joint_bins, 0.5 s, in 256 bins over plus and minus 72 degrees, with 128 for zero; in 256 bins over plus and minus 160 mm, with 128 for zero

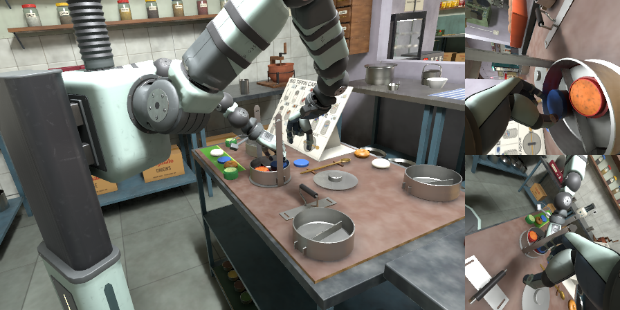R joints 164 43 -16 116 -5 -38 -96, 407 -307 977, 1 1 -100, 37 93 1, 38, tips 12 4 104, 13 73 105, 6 36 62, -8 34 55. L joints 98 -5 56 79 17 9 -99, 528 -165 855, 45 -1 -89, -5 100 -4, 22, tips 12 -15 104, 13 -63 105, 5 -37 63, -8 -34 55. Torso joints 720. Base. Camera -303 -647 1268, 72 59 -37, 60 -79 -9

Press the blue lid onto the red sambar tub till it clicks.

128 128 128 128 128 128 128 119 128 128 128 128 128 128 128 128 128 128 128 128 126 123 136 117 146 122 154 62 128 126 128 128 130 129 127 128 128 128 128 129 128 128 128 128
